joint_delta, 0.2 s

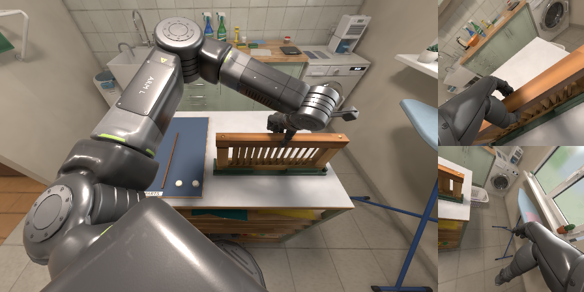R joints 3 81 46 119 89 -103 23, 317 -440 1193, 0 0 -100, 100 0 0, 96, tips 15 -12 123, 21 106 124, 4 106 125, -13 107 122, -28 104 102. L joints 112 22 -109 106 73 -91 119, 478 84 1037, 0 -1 -100, -82 -57 1, 32, tips 16 -22 125, 24 -69 125, 7 -69 125, -10 -43 56, -22 -42 51. Torso joints 323. Base. Head 36 48. Camera 65 44 1412, 53 39 -75, 59 -81 -1

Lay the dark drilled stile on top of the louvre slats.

R501502501499502500500500t500500500 L502498488502499510507486t501475493i498513497m500512496r500500500l500500500 T499 B500500500 E501500
